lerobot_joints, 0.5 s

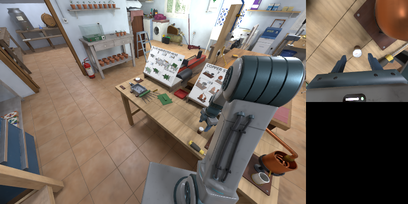R joints -3 20 -19 124 10 37 50, 449 -90 91, 0 0 -100, -95 -31 1, 64. Torso joints 455. Base. Camera 4 167 690, 70 15 -70, 21 -98 0
{"j1.pos": -3.2, "j2.pos": 19.9, "j3.pos": -18.6, "j4.pos": 124.2, "j5.pos": 9.8, "j6.pos": 37.4, "j7.pos": 49.7, "grip.pos": 58, "t1.pos": 455.2, "forward.pos": 0.0, "left.pos": 0.0, "turn_left.pos": 0.0}

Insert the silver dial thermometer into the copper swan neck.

{"j1.pos": -2.4, "j2.pos": 21.2, "j3.pos": -17.6, "j4.pos": 125.3, "j5.pos": 11.1, "j6.pos": 34.6, "j7.pos": 48.1, "grip.pos": 58, "t1.pos": 455.2, "forward.pos": 0.0, "left.pos": 0.0, "turn_left.pos": 0.0}
